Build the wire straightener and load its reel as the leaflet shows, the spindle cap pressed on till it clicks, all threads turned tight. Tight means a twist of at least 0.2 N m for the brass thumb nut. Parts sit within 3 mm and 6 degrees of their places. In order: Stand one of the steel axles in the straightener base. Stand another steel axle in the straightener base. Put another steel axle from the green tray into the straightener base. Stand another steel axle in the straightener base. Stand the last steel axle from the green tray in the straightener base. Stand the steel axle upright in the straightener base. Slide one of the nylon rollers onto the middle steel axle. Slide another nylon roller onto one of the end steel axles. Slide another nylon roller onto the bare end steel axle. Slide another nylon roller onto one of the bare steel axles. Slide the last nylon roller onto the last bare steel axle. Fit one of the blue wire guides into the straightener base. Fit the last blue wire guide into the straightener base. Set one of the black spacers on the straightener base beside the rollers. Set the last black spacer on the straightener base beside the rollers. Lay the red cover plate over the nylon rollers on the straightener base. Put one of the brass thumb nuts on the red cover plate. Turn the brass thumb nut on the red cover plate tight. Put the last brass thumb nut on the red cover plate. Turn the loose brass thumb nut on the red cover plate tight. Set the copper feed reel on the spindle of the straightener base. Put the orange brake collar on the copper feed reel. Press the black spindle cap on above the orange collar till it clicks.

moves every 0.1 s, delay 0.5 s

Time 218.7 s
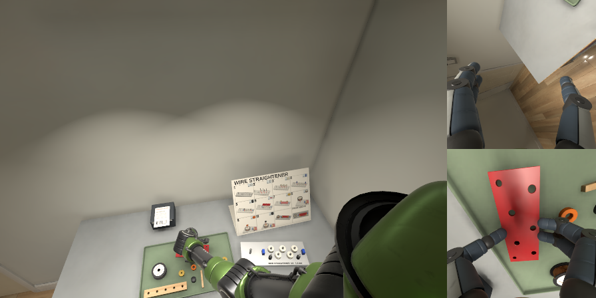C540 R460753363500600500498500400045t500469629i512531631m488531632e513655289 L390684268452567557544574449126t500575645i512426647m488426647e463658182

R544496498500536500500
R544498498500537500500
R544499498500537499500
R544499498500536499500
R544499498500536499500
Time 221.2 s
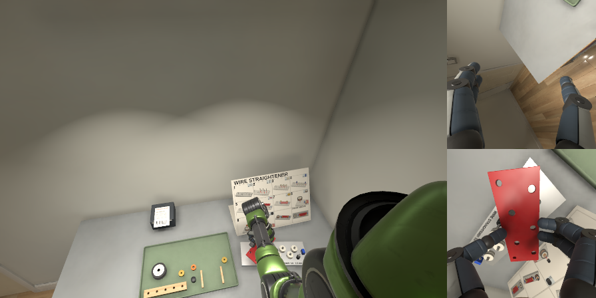C540 R544739360500600501435499576045t500469629i512531631m488531632e537659290 L390684268452567557543574449126t500575645i512426647m488426647e463658182

R528510489496525501500
R516509489496516501500
hold
hold
hold
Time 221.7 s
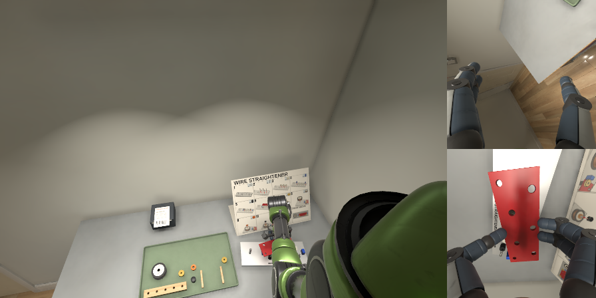C540 R562740361501600504482496598045t500469629i512531631m488531631e545656296 L390684268452567557543574449126t500575645i512426647m488426647e463658182

hold
hold
R500500499
R499502499
R500503499
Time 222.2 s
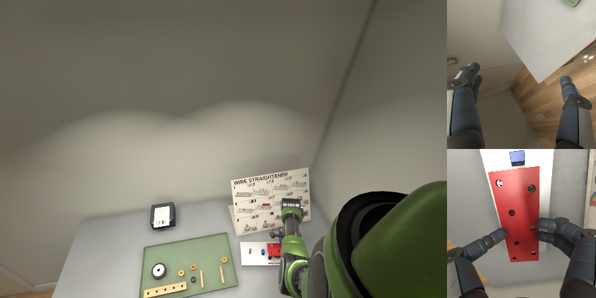C540 R568743358500600500500500600045t500469629i512531631m488531631e547655298 L390684268452567557543574449126t500575645i512426647m488426647e462658182

R500504499
R501503499
hold
R500501500
R499502499
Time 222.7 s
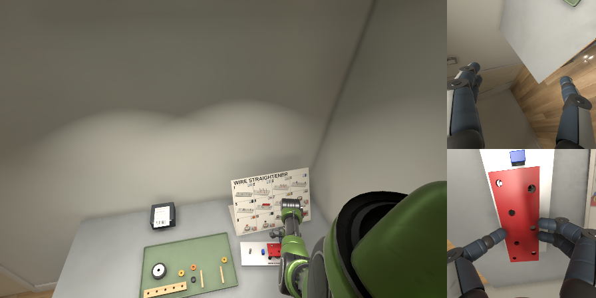C540 R568744359500600500500500600045t500469629i512531631m488531631e547655299 L390684268452567557543574449126t500575645i512426647m488426647e462658182

hold
hold
R500499499
hold
hold
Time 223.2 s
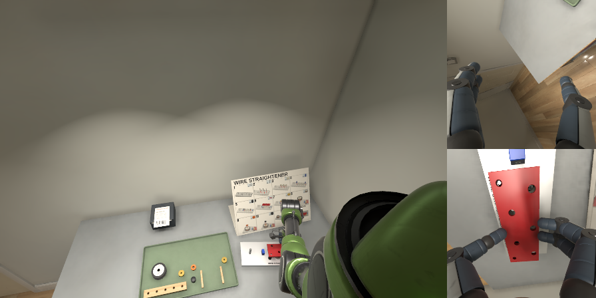C540 R568745359500600500500500600045t500469629i512531631m488531631e548654300 L390684268452567557543574449126t500575645i512426647m488426647e462658182

hold
hold
R499498498
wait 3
R500507499
R500513499
R500513499500500501500
hold
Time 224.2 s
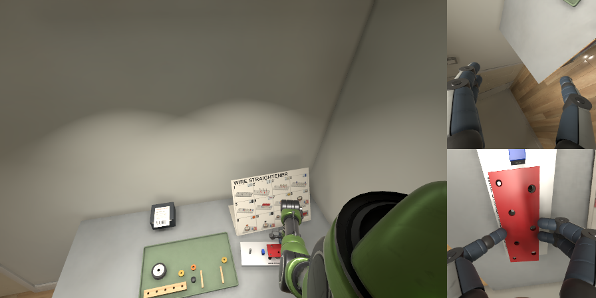C540 R568746358500600500500500600045t500469629i512531631m488531631e548654300 L390684268452567557543574449126t500575645i512426647m488426647e462658182

hold
hold
hold
Rt500504499i500496499m500497499
Rt500499500i500499500m500499500
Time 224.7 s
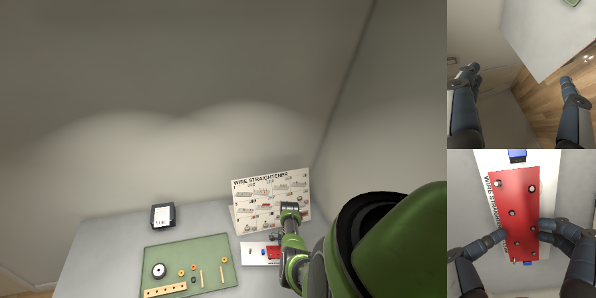C540 R568750358499600500500500600045t500469629i512531631m488531631e548653302 L390684268452567557543574449126t500575645i512426647m488426647e462658182

Rt500498500i500502502m500502502
Rt500498500i500502503m500502503
R500500498m500501502
Rt500498502i500500499m500500499
R495498498501499500500t500498502i500500499m500500499
R487494498502496500500t500498502
R475489496503491500500
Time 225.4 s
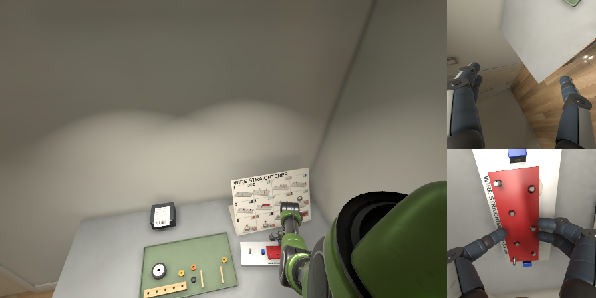C540 R568750358499600500500500600046t500469629i512531632m488532632e549653302 L390684268452567557543574449126t500575645i512426647m488426647e462658182

R464484495504487500500
R457481494506484500500
R453479494506483500500
R457481494506484501500
R464484495504487501500
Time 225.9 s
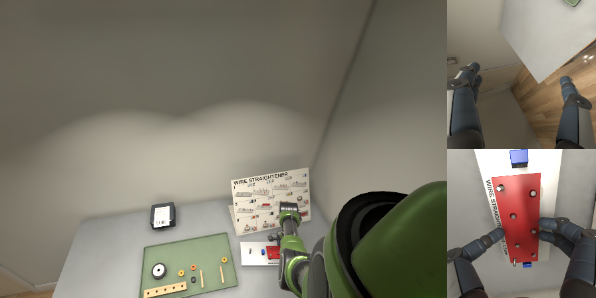C540 R565749358499600501497499600050t500466631i512533633m488533633e548654301 L390684268452567557543574449126t500575645i512426647m488426647e462658182

R476490496503491501500
R487494497
hold
hold
hold
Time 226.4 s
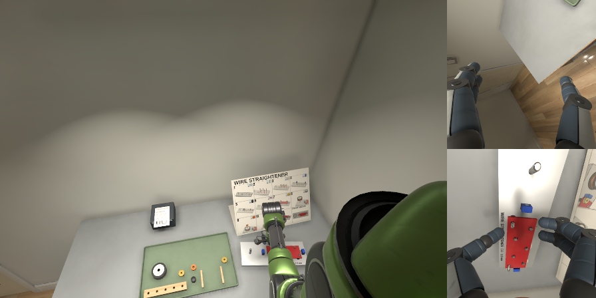C540 R547741357498600509474491596051t500465632i512533633m488533633e539660286 L390684268452567557543574449126t500575645i512426647m488426647e463658183

hold
Rt500495505i500505505m500505505
Rt500482512i500518512m500518512
Rt500469514i500527514m500527514
Rt500470509i500529509m500529509
hold
Rt500489499i500511499m500510500
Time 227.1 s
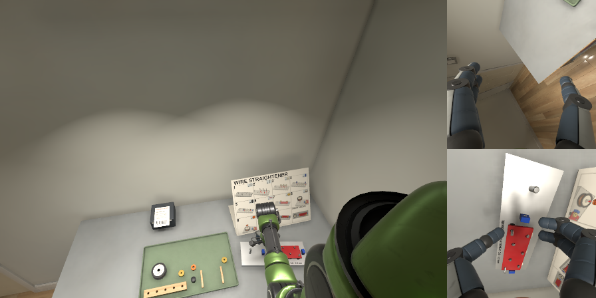C540 R543740356497599510470489595051t500465632i512533633m488533633e538660283 L390684268452567557543574449126t500575645i512426647m488426647e463658182

Ri500506499m500506499
hold
R499499500500499500500t500504500i500497500m500497500
R489499502501496500500t500512500i500488500m500488500
R477498505502491500500t500512500
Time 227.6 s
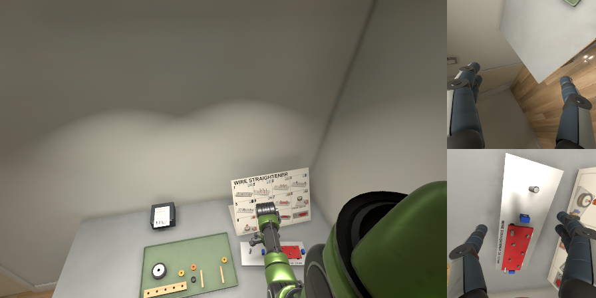C540 R543740356497599510470489595123t500429646i512569648m488569647e538660284 L390684268452567557543574449126t500575645i512426647m488426647e463658182

R462498504502486499500t500511499i500490499m500490499
R451498502501482499500t500511499i500490499m500490499
R443499499500479499500t500511500i500489500m500489500
R439499497499478499500t500512500i500488500m500488500
R438500495498478498500t500513500i500488500m500488500
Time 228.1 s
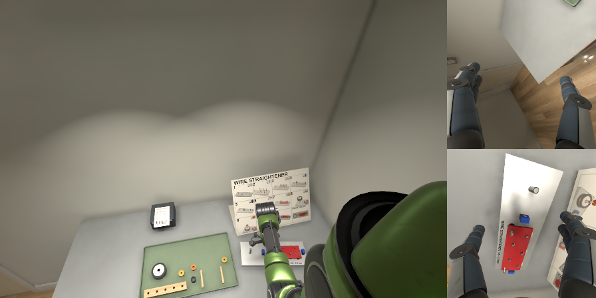C540 R543740356497599510469489594120t500430646i512567647m488567647e538660284 L390684268452567557543574449126t500575645i512426647m488426647e463658182

R440502492497478498500t500512500i500488500m500488500
R445507488494480497500t500512500i500488500m500488500
R453512484492482496500t500512500i500488500m500488500
R466519486493487496500t500512500i500488500m500488500
R479522491496492498500t500501500i500499500m500499500
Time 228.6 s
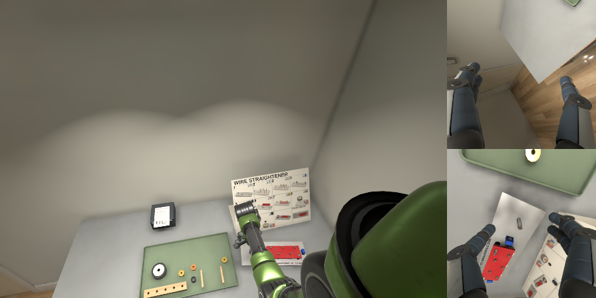C540 R523739358496599510446489584084t500449645i512550647m488550647e533660285 L390684268452567557543574449126t500575645i512426647m488426647e463658182

R490517496t500505499i500496499m500496499
Rt500504500i500496500m500496500
hold
R501500499t500503500i500496500m500496500
R501500499500500500500t500504499
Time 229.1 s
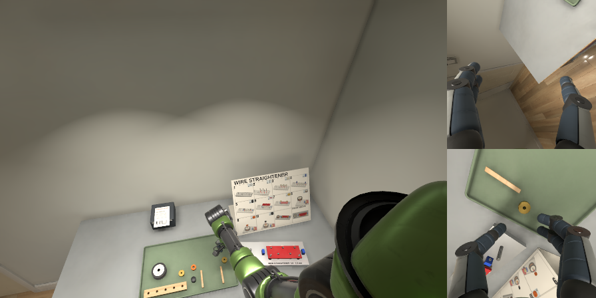C540 R501744353500600501424500565045t500469646i512531647m488530647e523657292 L390684268452567557544574449126t500575645i512426647m488426647e463658182

Rt500501500i500498500
Rt500504499i500497499m500497499
R500501499t500501500i500499500m500499500
R499503498t500499500
R499508498t500498501m500501501
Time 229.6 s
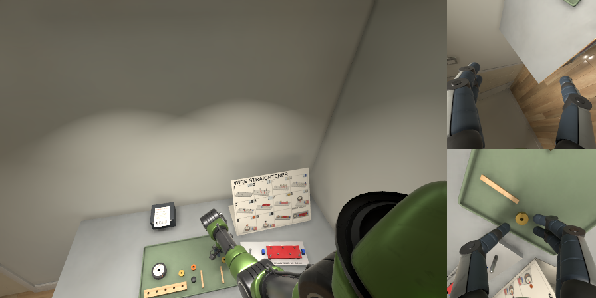C540 R499747352500600500423500564037t500473645i512527647m488527647e521656293 L390684268452567557543574449126t500575645i512426647m488426647e463658182

R499513498
R500516499
R501515499
R501511499
hold
hold
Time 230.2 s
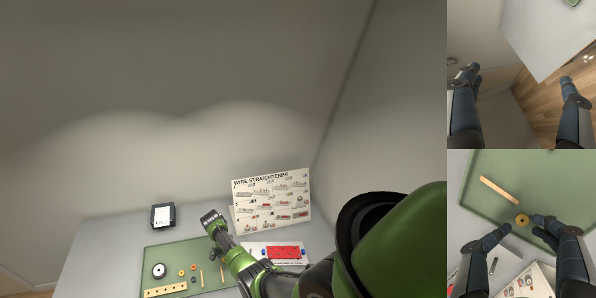C540 R499749352500600500423500564034t500474645i512525646m488525647e521655295 L390684268452567557543574449126t500575645i512426647m488426647e463658182

hold
Rt500505500i500496500m500494500
hold
Rt500505500i500496500m500494500
Rt500505500i500496500m500494500
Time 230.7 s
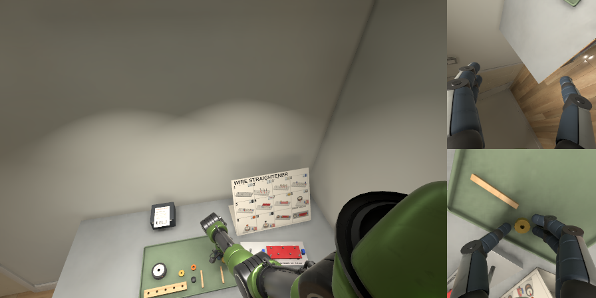C540 R499754352500600500423500564034t500474646i512525646m488525647e519654297 L390684268452567557543574449126t500575645i512426647m488426647e463658182

Rt500505500i500496500m500494500
Rt500503500i500496501m500499500
Rt500500499i500496500
Ri500495500
Rt500503499i500499499m500496499
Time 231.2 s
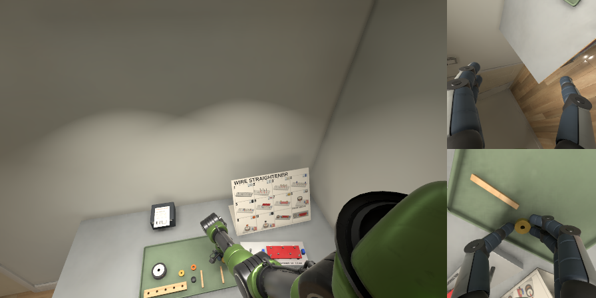C540 R499754352500600500423500564023t500480646i512520646m488519647e519654297 L390684268452567557543574449126t500575645i512426647m488426647e463658182

Rt500507498i500498499m500494498
Ri500498499
Rt500507498i500496499m500494498
Rt500507498
Ri500495498m500493498
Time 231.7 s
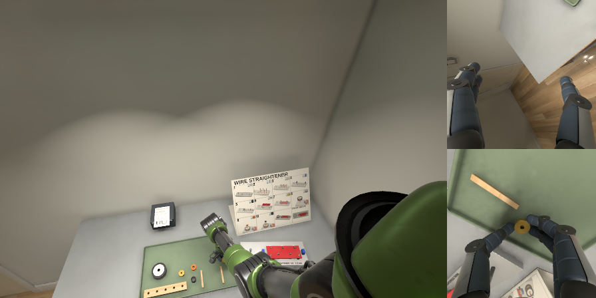C540 R499754352500600500423500564020t500480645i512516647m488518647e519654297 L390684268452567557543574449126t500575645i512426647m488426647e463658182

hold
hold
Rt500507498
hold
R501500500
hold
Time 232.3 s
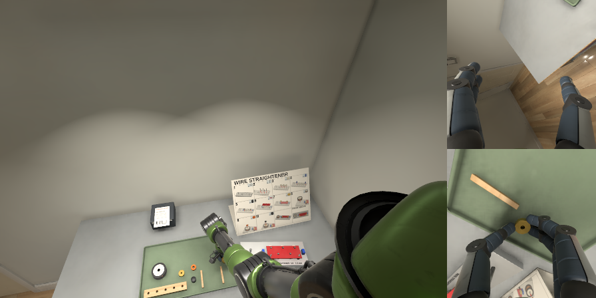C540 R499754352500600500423500564018t500482645i512516646m488518647e519654297 L390684268452567557543574449126t500575645i512426647m488426647e463658182

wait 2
R501489499
R503477500t500508498
R509465501501499500500
R518460503502497501500m500492498
R532465503502495501500t500508497i500494498m500491497
R545473503502494501500t500509497
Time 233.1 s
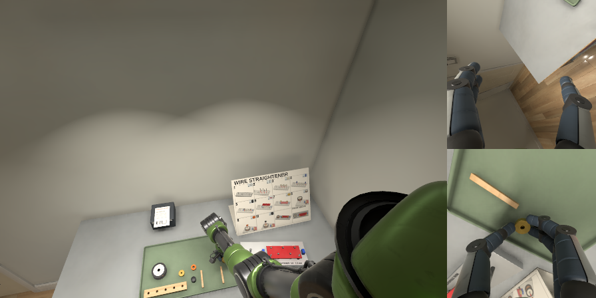C540 R499754352500600500423500564018t500482645i512516646m488518647e520654297 L390684268452567557544574449126t500575645i512426647m488426647e463658182

R557484500500494500500
R563491497498494498500
R566496496498494498500
R567498498499493498500
R568499499500492499500
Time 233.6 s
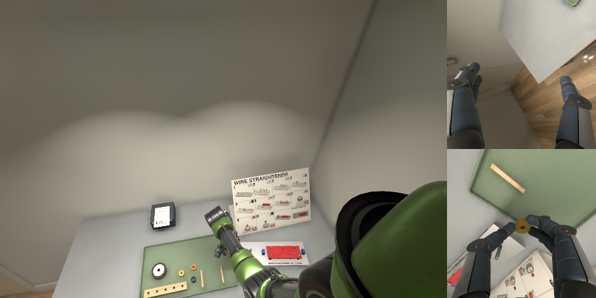C540 R507740353499600502420498560018t500482645i512516646m488518647e527659287 L390684268452567557543574449126t500575645i512426647m488426647e463658182

R568499500500492499500
R568499500500492499500
R567499501500492499500
R567500501500492499500
R567500501501492499500
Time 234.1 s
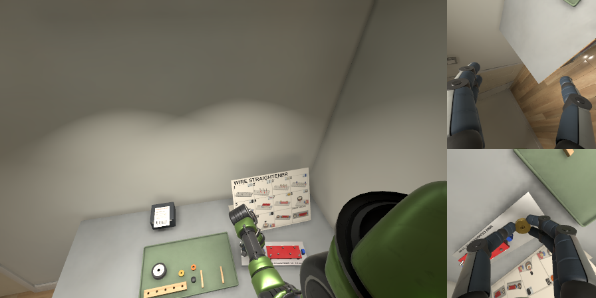C540 R534738353499600500415499552018t500483645i512516646m488518647e535661280 L390684268452567557543574449126t500575645i512426647m488426647e463658182

R567500500501493499500
R564500500501493499500
R555503500500494499500
R544506501500495499500
R528505500
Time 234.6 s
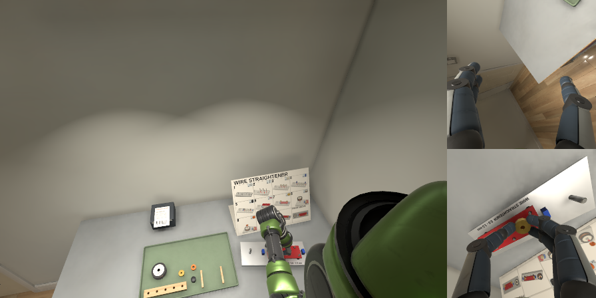C540 R562738353499600499409499542018t500483645i512516646m488518647e539662278 L390684268452567557543574449126t500575645i512426647m488426647e463658183

R514503500501498499500
hold
hold
hold
R499500497
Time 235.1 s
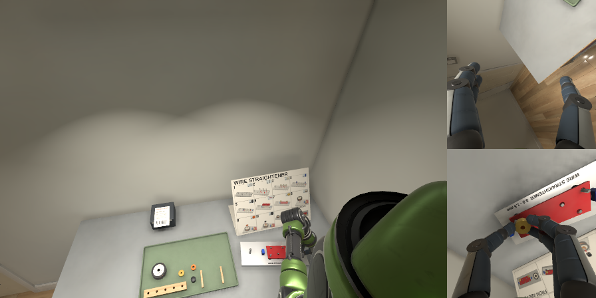C540 R582740354499600499406499535018t500483645i512516646m488518647e543661280 L390684268452567557543574449126t500575645i512426647m488426647e462658183

R500501496
R500503498
R501505500
R501508500
R501509500
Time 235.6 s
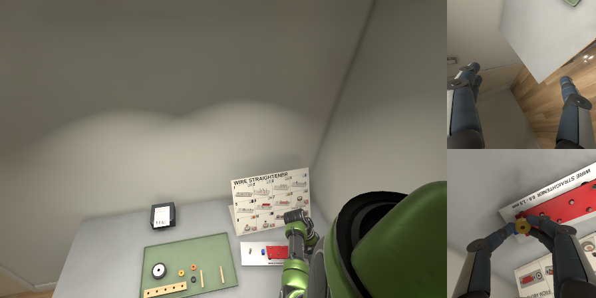C540 R585740354500600500406500534018t500483645i512516646m488518647e544661280 L390684268452567557543574449126t500575645i512426647m488426647e463658183

R500508499
R500506499
R500504499
hold
hold
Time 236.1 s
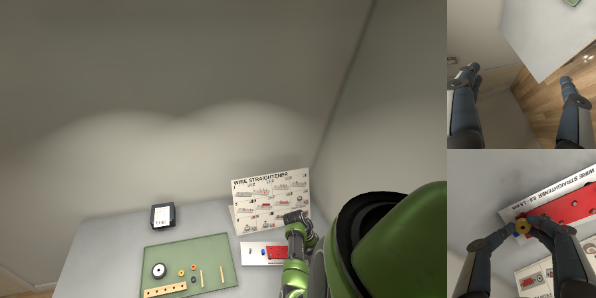C540 R585743353500600500406500534018t500483645i512516646m488518647e544661281 L390684268452567557543574449126t500575645i512426647m488426647e462658183

hold
R500501499500516500500t500510496i500493498m500490496
R500501499500533500500m500489496
R500501498500551500500
R499500498500562500500i500493498
R499500498500568501500
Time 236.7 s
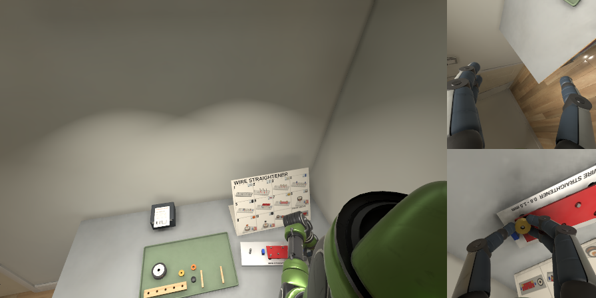C540 R585745354500600500406500534017t500483645i512516646m488517647e544661282 L390684268452567557543574449126t500575645i512426647m488426647e463658183

R499500498499570501500
R499500498499570501500
R499500499499570501500
R498500499499570501500
R498500499499570501500
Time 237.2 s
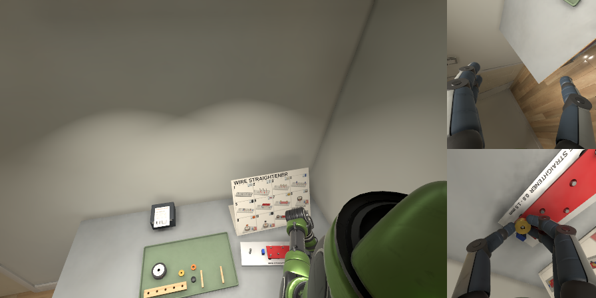C540 R585745354500600501439499580017t500483645i512516646m488517646e549658292 L390684268452567557543574449126t500575645i512426647m488426647e463658183

R498500499500570501500
R499500499500571501500
R499500499501571501500
R499500500501571502500
R499500500501570502500
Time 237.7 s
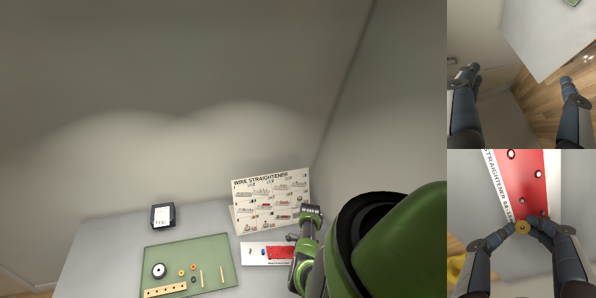C540 R584745353501600501534499594017t500482645i512515646m488516646e556654298 L390684268452567557543574449126t500575645i512426647m488426647e463658183

R499500500501570502500
R499500500501570501500
R499500500501571501500
R500500500501571500500
R500500500501570500500
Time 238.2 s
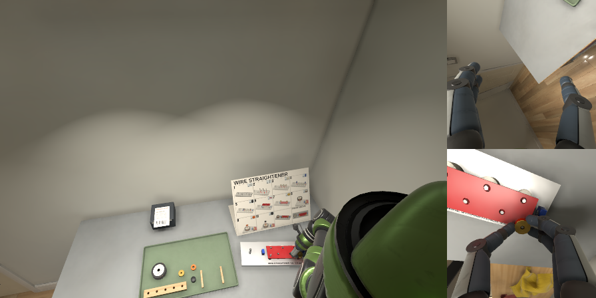C540 R584745354501600500598499522016t500482645i512515646m488516646e556657289 L390684268452567557543574449126t500575645i512426647m488426647e462658183

R500500500501564500500
R500499500502555500500t500508498i500495499m500493498
R500498500502536500500t500503499i500498499m500498499
R499497500502516500500t500499500i500501500m500501500
R499498500501493500500t500498500i500502500m500502500
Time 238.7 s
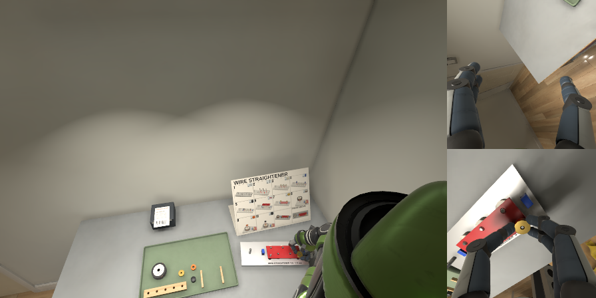C540 R584745354500600499571499429016t500482645i512515646m488516646e547662275 L390684268452567557543574449126t500575645i512426647m488426647e462658183

R499498500500474500500t500497500i500503500m500503500
R499499499500456500500t500497500
R499499499500444500500
R499499499500437500500t500499500
R499499499500434501500
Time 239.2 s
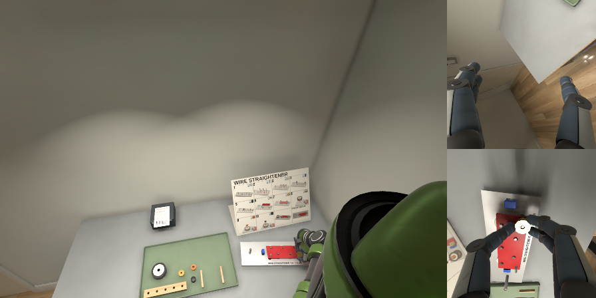C540 R584744354500600500521500402020t500481645i512517646m488518647e542663269 L390684268452567557543574449126t500575645i512426647m488426647e462658183

R499499498500432501500
R499499498500432501500i500501500m500501500
R500498498499432501500t500499500i500502500
R500498498499432500500
R500498497499432500500
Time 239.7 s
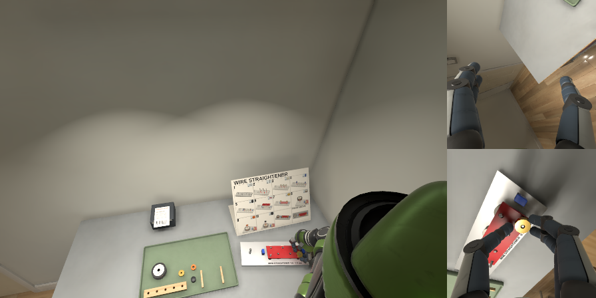C540 R584744354501600500571499430025t500478645i512520647m488521647e548662276 L390684268452567557543574449126t500575645i512426647m488426647e462658183

R500499497499432500500
R500499497499433500500
R500498498499433500500
R500498498499433499500
R500498498499432499500
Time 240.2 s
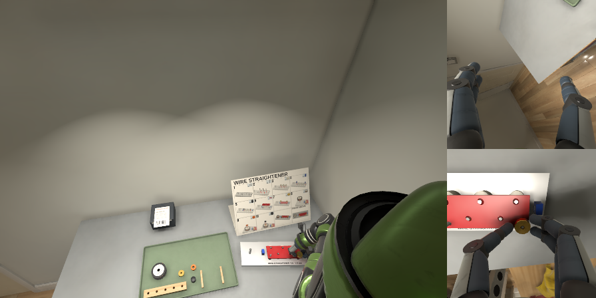C540 R584744354501600501596499529027t500477645i512522646m488522647e557656292 L390684268452567557543574449126t500575645i512426647m488426647e462658182

R500499498499432499500
R501499499499432499500
R501499499499433499500
R501499499499435499500t500504500i500496500m500495500
R500499499500447499500t500505500i500495500m500494500
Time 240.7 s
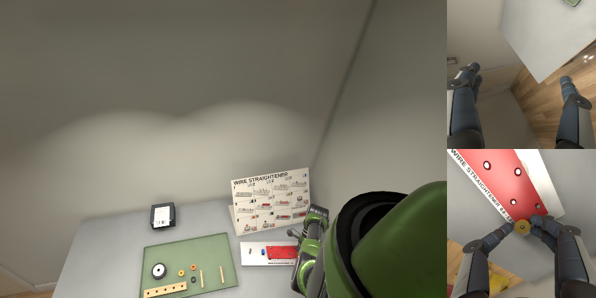C540 R584744353500600501539499592028t500477645i512522646m488522647e556654298 L390684268452567557543574449126t500575645i512426647m488426647e462658182

R500499499500463499500m500494500
R500499499500480499500t500505500i500499500m500494500
R500500499500491500500t500501499i500499499m500498499
Rt500505498i500495499m500495498
Rt500509497i500492498m500493497
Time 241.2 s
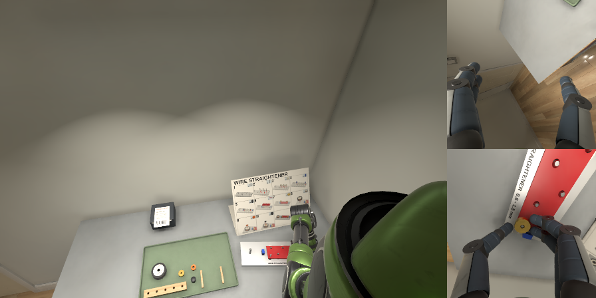C540 R585744353499600500447499584026t500478645i512521646m488521647e549657292 L390684268452567557543574449126t500575645i512426647m488426647e462658182

Rt500510496i500492497m500492497
Rt500508497i500494498m500493498
Rt500506498i500495498m500495498
hold
R499499498
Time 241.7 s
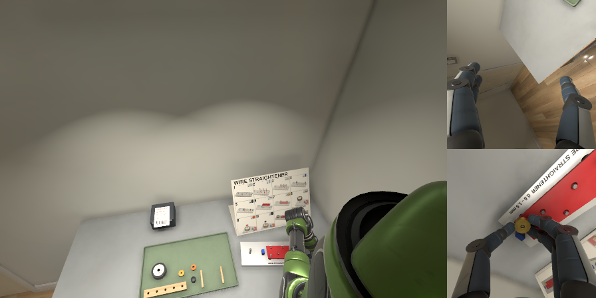C540 R585745353500600500421500562017t500482645i512517646m488516647e546659287 L390684268452567557543574449126t500575645i512426647m488426647e462658182

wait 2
R499499498500516500500t500507498m500494498
R498499498500533500500t500508497i500494498m500493497
R498499498500551500500t500509496i500493498m500492497
R498499498500561500500t500506498i500496499m500495498
R498499498500567500500t500507498i500496499m500494498
R498499498500569501500t500508497i500495498m500493498
R498499498500569501500t500507498i500496499m500494499
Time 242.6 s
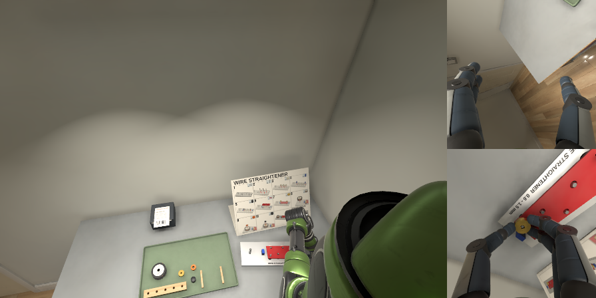C540 R585745353500600500431500572017t500483645i512517646m488516646e547658289 L390684268452567557543574449126t500575645i512426647m488426647e462658182

R498499498500569501500t500506498m500495499
R498499499499570501500t500507498m500494498
R499499499500570501500t500506498
R499499499500570501500t500507498
R499499499500569501500t500506498
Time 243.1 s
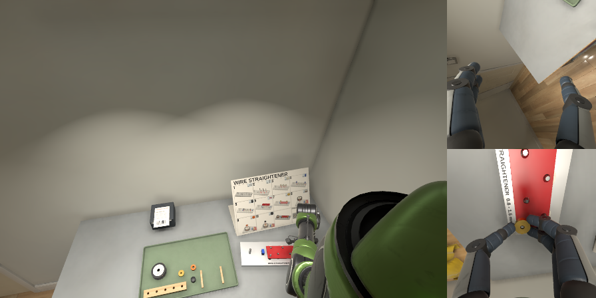C540 R584745353501600501507499600017t500483645i512517646m488516646e552655297 L390684268452567557543574449126t500575645i512426647m488426647e462658182

R499499500500569501500t500507498
R499499500501570501500t500508497i500494498m500493497
R499499500501570501500t500509497i500493498m500492497
R499499500501570500500
R500499500501570500500
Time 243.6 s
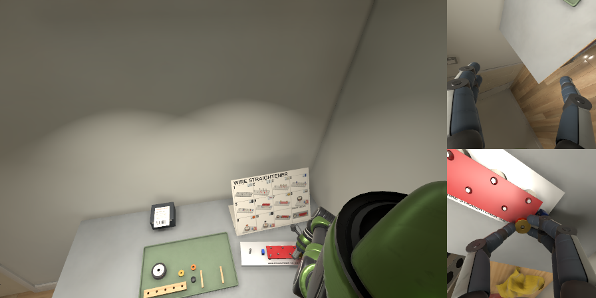C540 R584745353501600500588499548017t500483645i512517646m488516646e557655295 L390684268452567557543574449126t500575645i512426647m488426647e462658182

R500499499501570500500
R500499499501569500500t500508497i500494498m500493498
R500499499501568500500t500509497m500492498
R500499499501563500500
R500499499502554499500t500507498i500495499m500494498
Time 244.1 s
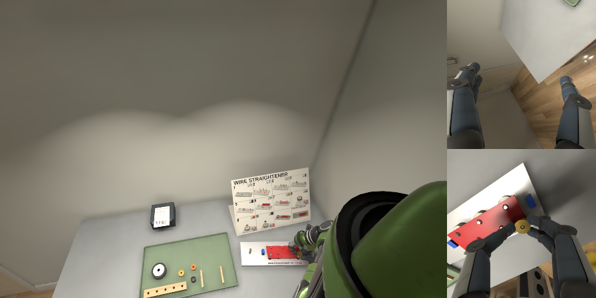C540 R584745354501600499582499443016t500483645i512517646m488516646e550661278 L390684268452567557543574449126t500575645i512426647m488426647e462658183

R500498499502535499500t500502499i500498499m500498499
R500497499501515499500t500499500i500501500m500501500
R500497499500492499500t500498500i500502500m500502500
R499498499499473499500t500497500i500504500m500503500
R499499498499455500500m500503500
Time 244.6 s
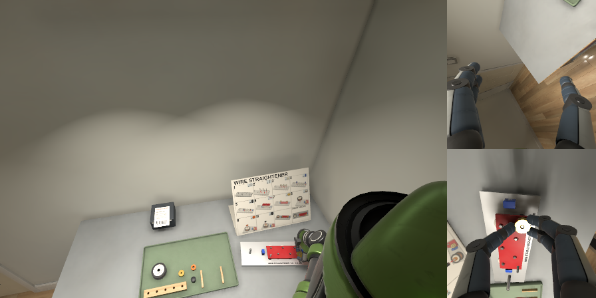C540 R584745354499600499502499400017t500482645i512517646m488515647e541663267 L390684268452567557543574449126t500575645i512426647m488426647e462658182

R499499499500442500500i500502500
R500499499501434501500
R500499500501431501500
R500499499500430501500m500502500
R499499499500430500500i500501500
